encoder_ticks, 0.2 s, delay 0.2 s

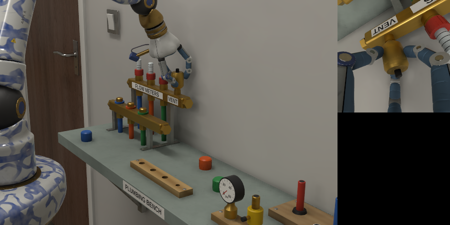R joints -22 20 -45 100 17 40 -35, 579 -154 216, 40 -19 -90, 91 16 38, 33, tips 0 -26 146, 22 12 146, -17 14 146. Torso joints 528. Base. Camera -685 -931 541, 81 52 -28, 54 -84 0
1793,2271,1532,3186,2237,2506,1646,33,0,-26,146,22,12,146,-17,14,146,528,0,0,2048

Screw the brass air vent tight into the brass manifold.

1786,2260,1527,3192,2233,2504,1656,30,0,-26,146,22,12,146,-18,13,146,528,0,0,2048
